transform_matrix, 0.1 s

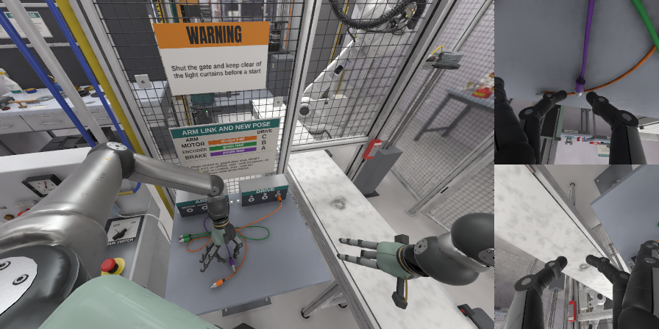R 451 -250 1085, 34 0 -94, 0 100 0, 29, tips 0 -24 145, 23 98 133, 0 22 147, -23 98 133. L 360 195 905, -36 -31 -88, 67 -74 -1, 29, tips 0 24 145, 23 -103 129, 0 -23 146, -23 -103 129. Base. Head 21 42. Camera 133 30 1640, 69 27 -67, 37 -93 0
right matrix: -0.940 -0.003 0.341 0.451 -0.003 1.000 0.000 -0.250 -0.341 -0.001 -0.940 1.085; gripper: 0.029; thumb: 0.000 -0.024 0.145; index: 0.023 0.098 0.133; middle: 0.000 0.022 0.147; ring: -0.023 0.098 0.133
left matrix: 0.649 0.673 -0.356 0.360 0.599 -0.740 -0.306 0.195 -0.469 -0.014 -0.883 0.905; gripper: 0.029; thumb: 0.000 0.024 0.145; index: 0.023 -0.103 0.129; middle: 0.000 -0.023 0.146; ring: -0.023 -0.103 0.129
base: 0.000 0.000 0.000
head: 0.374 0.733

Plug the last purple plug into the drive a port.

right matrix: -0.940 -0.003 0.341 0.450 -0.003 1.000 0.000 -0.249 -0.341 -0.001 -0.940 1.085; gripper: 0.028; index: 0.023 0.103 0.129; ring: -0.023 0.103 0.129
left matrix: 0.649 0.673 -0.356 0.359 0.599 -0.740 -0.306 0.193 -0.469 -0.015 -0.883 0.902; index: 0.023 -0.102 0.129
head: 0.371 0.732
